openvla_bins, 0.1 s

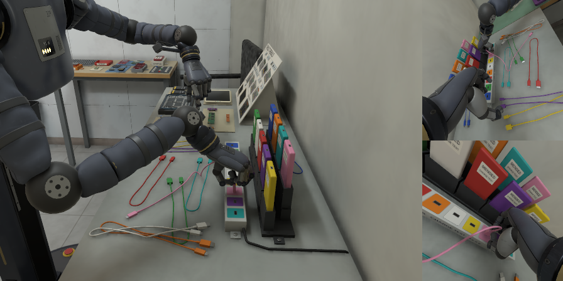R 62 122 837, 7 92 39, 100 -4 -7, 0, tips 16 37 103, 19 59 106, 6 44 69, -10 41 63, -21 40 56. L -58 -120 1051, -1 90 44, -39 -40 83, 44, tips 15 -6 120, 15 -87 121, 7 -44 74, -10 -41 66, -22 -39 60. Base. Camera 1265, 1 -90 -44

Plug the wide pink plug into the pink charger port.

128 125 127 128 128 128 30 128 127 128 128 128 128 128 128 128 128 128 129 128 128 129 128 128 128 128 128 128 118 128 128 128 128 128 128 128 128 128 128 128 128 128 128 128 128 128 128
